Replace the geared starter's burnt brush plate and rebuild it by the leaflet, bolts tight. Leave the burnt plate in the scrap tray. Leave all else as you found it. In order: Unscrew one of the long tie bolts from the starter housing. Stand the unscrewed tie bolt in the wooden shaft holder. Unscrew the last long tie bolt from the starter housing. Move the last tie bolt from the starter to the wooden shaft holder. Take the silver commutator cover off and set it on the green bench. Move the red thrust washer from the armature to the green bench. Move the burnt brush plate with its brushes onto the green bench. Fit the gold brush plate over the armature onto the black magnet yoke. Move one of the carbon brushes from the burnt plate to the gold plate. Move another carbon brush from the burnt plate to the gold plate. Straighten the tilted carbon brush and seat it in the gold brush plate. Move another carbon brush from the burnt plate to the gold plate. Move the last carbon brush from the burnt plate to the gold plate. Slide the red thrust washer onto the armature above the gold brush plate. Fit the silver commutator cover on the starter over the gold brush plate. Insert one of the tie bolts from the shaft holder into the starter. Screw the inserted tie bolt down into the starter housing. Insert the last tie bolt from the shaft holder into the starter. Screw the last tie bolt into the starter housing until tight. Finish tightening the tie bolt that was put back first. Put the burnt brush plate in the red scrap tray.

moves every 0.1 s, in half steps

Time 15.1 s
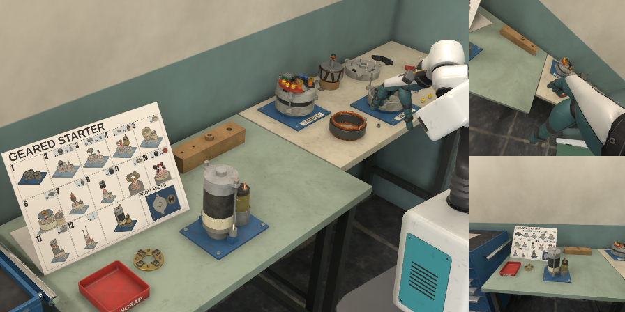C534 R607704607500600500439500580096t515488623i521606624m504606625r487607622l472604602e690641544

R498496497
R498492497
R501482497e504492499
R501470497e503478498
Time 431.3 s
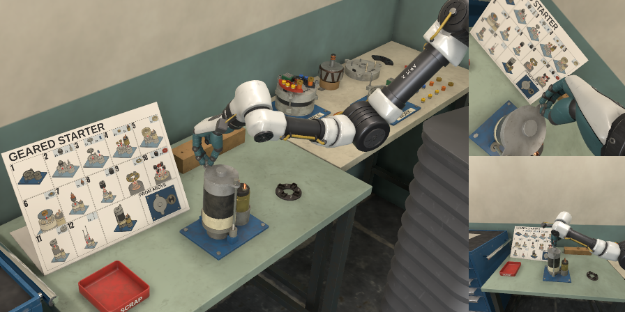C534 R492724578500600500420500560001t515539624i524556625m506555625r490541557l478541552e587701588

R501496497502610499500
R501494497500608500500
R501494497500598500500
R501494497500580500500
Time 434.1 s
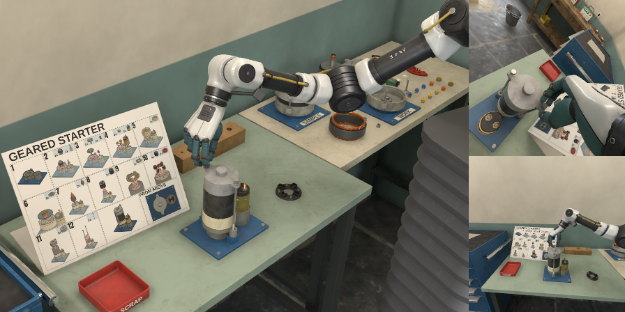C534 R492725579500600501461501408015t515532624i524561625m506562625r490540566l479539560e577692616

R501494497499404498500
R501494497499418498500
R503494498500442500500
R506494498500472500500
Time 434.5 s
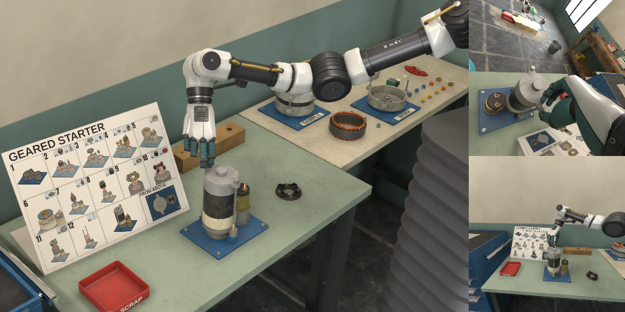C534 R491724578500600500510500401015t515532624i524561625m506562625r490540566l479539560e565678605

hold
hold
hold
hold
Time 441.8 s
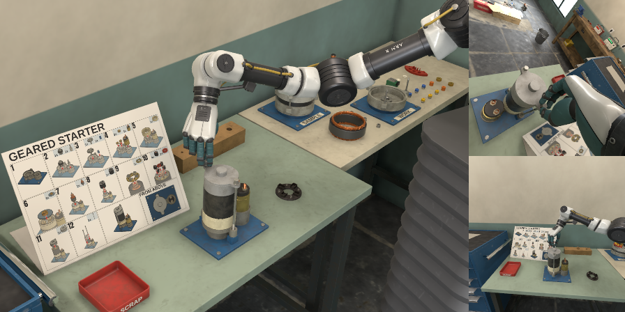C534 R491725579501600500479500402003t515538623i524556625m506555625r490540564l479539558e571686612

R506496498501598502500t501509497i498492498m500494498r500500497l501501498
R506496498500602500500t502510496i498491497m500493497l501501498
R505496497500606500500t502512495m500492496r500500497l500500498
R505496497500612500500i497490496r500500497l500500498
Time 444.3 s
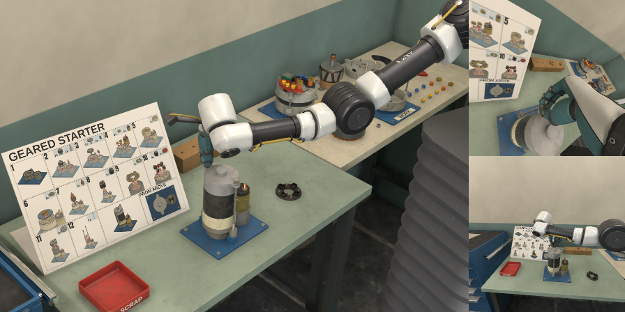C534 R491725578500600500493500600004t515538624i524557626m505555626r490542556l478542551e572681572

R503496501500470500500t500494500i500506499m500507499r500499502l500499501
R503496501500458500500i499505499m500507499r500499503l501497503
R506498501500434500500i500503500m501506499r500499507l500499504
R504498502500410500500m501502500l500499503
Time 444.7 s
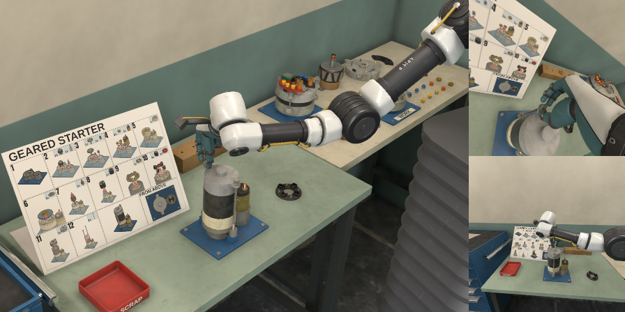C534 R491724578500600500463500593016t514532624i523562625m506563625r490540559l478540554e578690576

R506498501500396500500i500499500m501499500
R506496501500392500500i500499500r500500502l500500503
R504496502500388500500r500500502
R503496501498386501500r500500502
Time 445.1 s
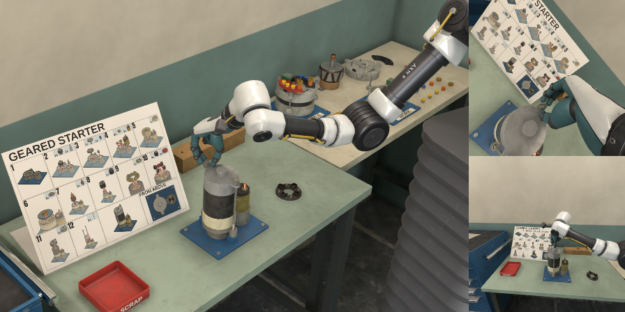C534 R492725578501600500409501542015t515532624i524562625m507562625r490540564l478540557e587702590

R502496499498388501500r500500502l501500502
R502496499498388501500
R503496501500388500500
R503496501500388500500l500499501
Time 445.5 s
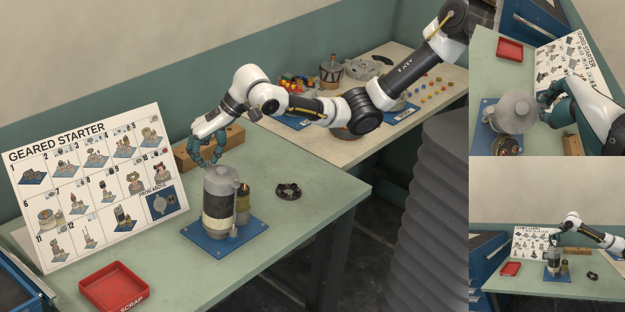C534 R492725578500600501406501465015t515532624i524562625m507562625r490540566l479540559e587701609

R500496500497392499500
R500494500497394499500
R500494500499398498500
R500496500499402498500
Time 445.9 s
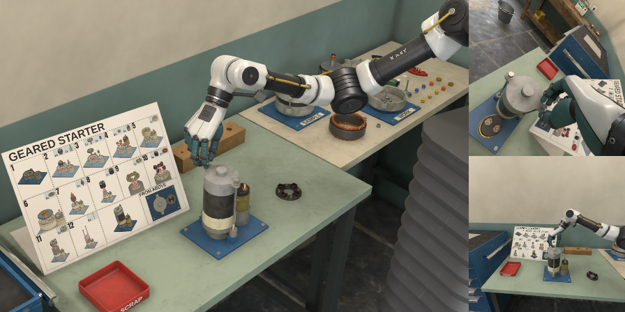C534 R492725579500600501454501411015t515532624i524562625m507562625r490540566l478539560e577691615

R502496499499408498500
R502494499497418499500
R503494498498440501500
hold
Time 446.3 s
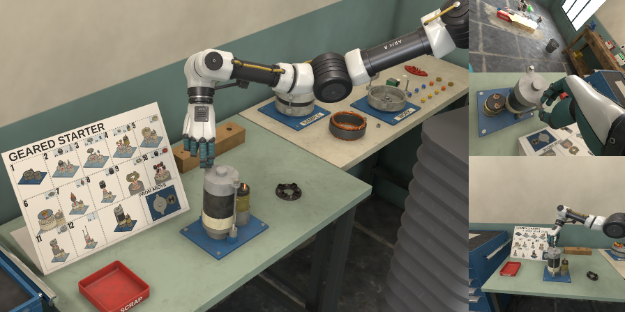C534 R491725578500600499508499400015t515532624i524562625m507562625r490540566l478539560e565677605

R507496500
hold
R503494501500500500500
hold
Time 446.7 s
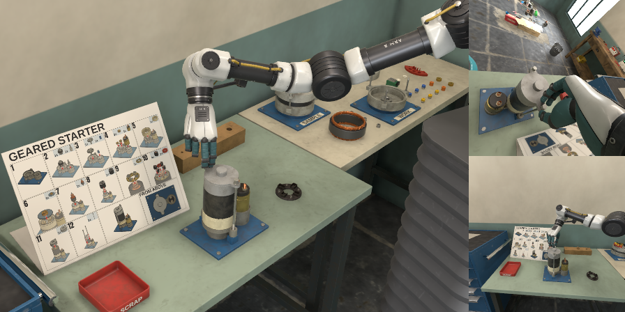C534 R491724579500600500511500401015t515532624i524562625m507562625r490540566l478539560e564677604

R503496498
hold
hold
hold
hold
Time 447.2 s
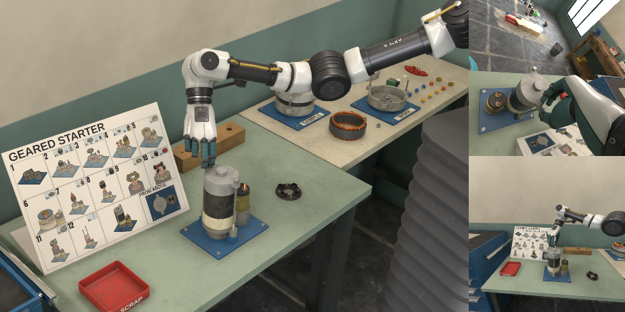C534 R491725578500600500512500401015t515532624i524562625m507562625r490540566l478539560e564676604

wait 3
R506496501t500504500i500495500m500496500
R504496502503502501500
R504496502503504501500t500504500i500495500m500496500
R504496499500506500500t500504500i500499500m500496500
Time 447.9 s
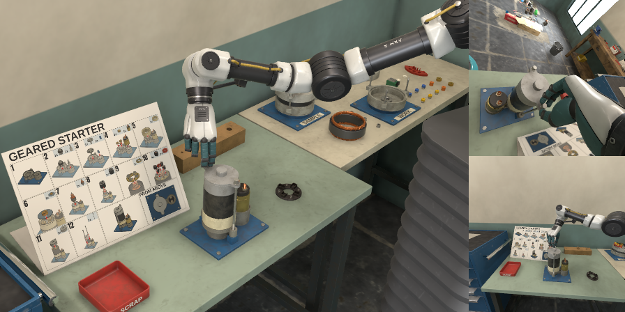C534 R491724579500600501510501401008t515535624i524558626m507558625r490540566l478539560e565677604

R506496501500512500500t500504500m500496500
R504496502500518500500t500504500m500498500
R504496502500528500500t501503499i499496499m499498499
R506496501500540500500t501508497i498492498m499495497r500501498l501500498
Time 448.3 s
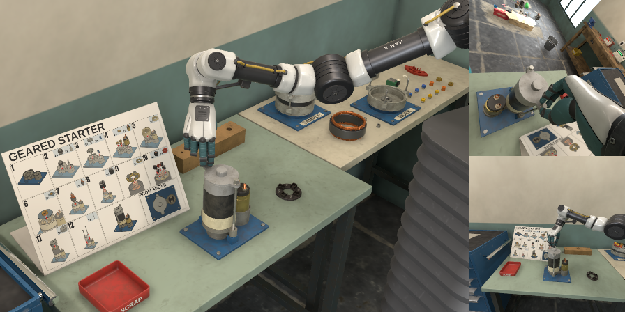C534 R491724579500600501498501400005t515538624i524558626m507557626r490540566l478539560e567681608

R506496501501564502500t502512495i498490497m499492496r500500497
R506496501501586502500t502514494i498490496m500491495l501501497
R506496501499598503500r500500497
R506494498498602501500t502513495i498490496m500490495r500500497l501500497
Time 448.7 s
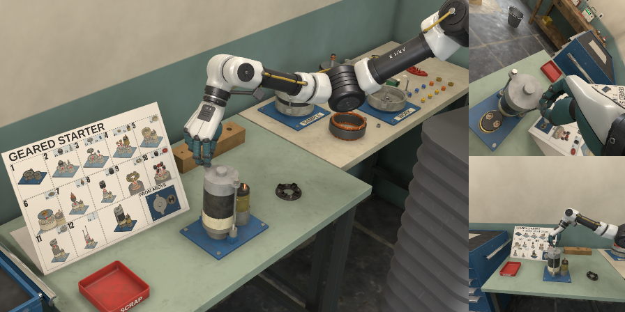C534 R492725579500600501446501416002t514540623i524556625m507557625r490540563l479540557e579693617

R505494497500604500500r500500497l500500498
R505494497500610500500t502512496m499491496r500500497l500500498
R505494497501612502500r500500497l500500498
R503494498501614502500m499490496l500501498
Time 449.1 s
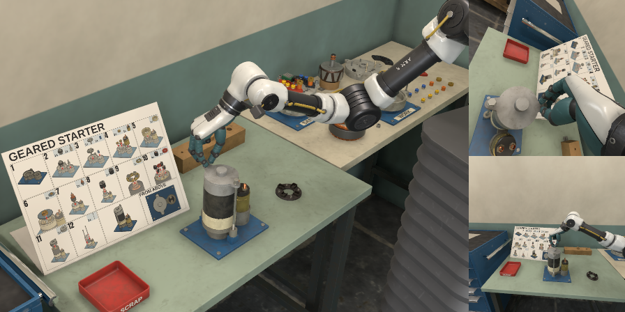C534 R492725579500600500403500475002t515540623i525556625m506557625r490540559l479540554e588702608

R502494496503614501500
R502494496502614499500t502513495m499491495r499501498l500501498
R502494496500614500500t502509497i498493498m499494496
R501494497501612502500t502510497i498492498m499493496l500501499
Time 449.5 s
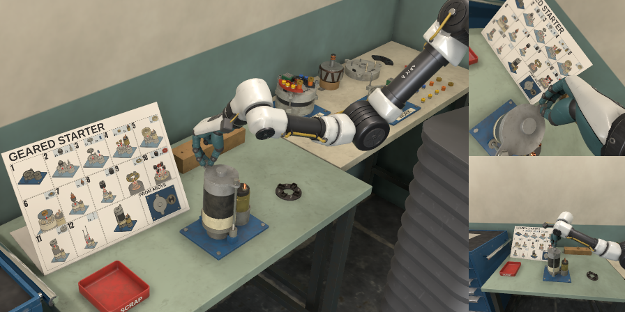C534 R492725578500600499415501552001t515539623i525556625m506555625r490541557l479541552e587701588

R502494499503610501500t501509497i498493498m500494497r500502499l500501499
R501494497503606501500t502510497
R502494499501596502500
R502492499500580500500
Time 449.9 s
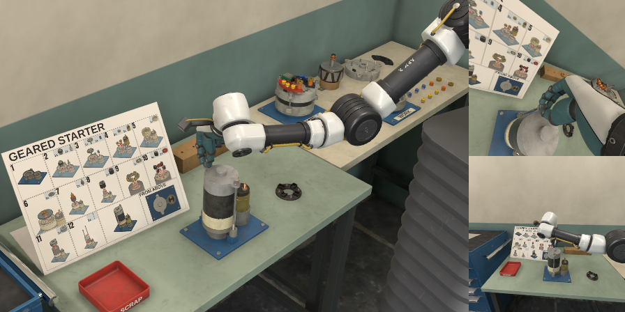C534 R492725578500600501472499596002t515539624i525555626m506555625r490542556l478542551e576688574

R503492501500554500500t502512496i497492497m500493496r500501500
R503492501500526500500t501509497i498493497m500494497
hold
hold
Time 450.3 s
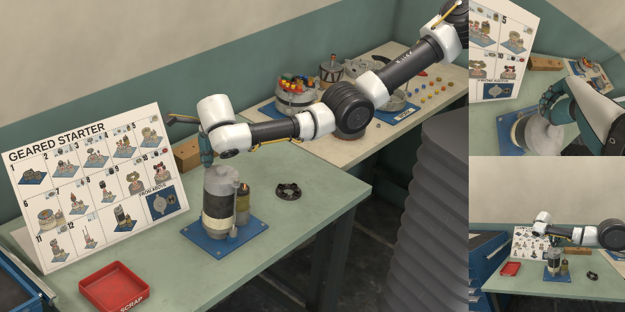C534 R492725578501600500496500600002t515539624i525555625m506555625r490543556l478542551e571680571

hold
hold
R502492499
hold
R500490500
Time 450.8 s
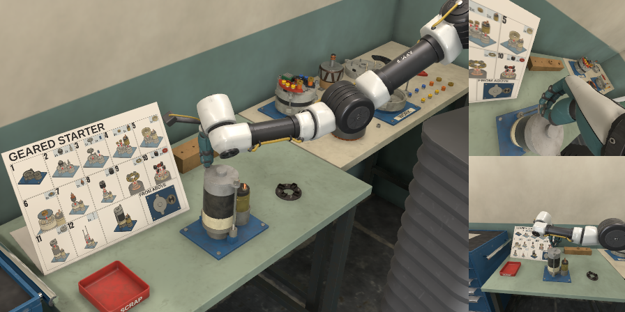C534 R492725578501600500496500600002t515539624i525555625m506555625r490543556l478542551e571679571

Rt501511496m500493496
Rt501510496m500494496
Rt501512496i497492497m500493496
Rt501510497i498494498m500494497
R501490502499498503500t500503499i499498499m500498499
R501490502499494503500t500499500i500501500m500501500
